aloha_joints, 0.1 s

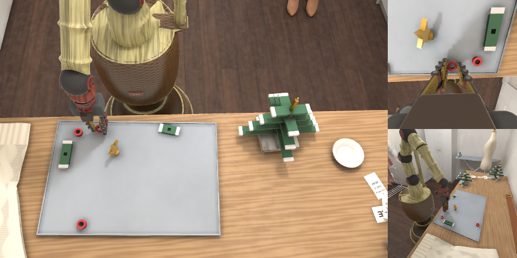R joints 13 -3 33 112 0 37 -13, 452 -94 48, 1 0 -100, 0 -100 0, 25. Torso joints 148. Base. Camera 954 174 1080, -43 5 -90, 3 100 4
[0.220, -0.055, 0.575, 1.952, -0.002, 0.653, -0.222, 0.19, 0.148, 0.000, 0.000, 0.000]

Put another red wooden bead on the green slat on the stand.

[0.152, -0.098, 0.540, 1.963, -0.004, 0.722, -0.162, 0.00, 0.148, 0.000, 0.000, 0.000]
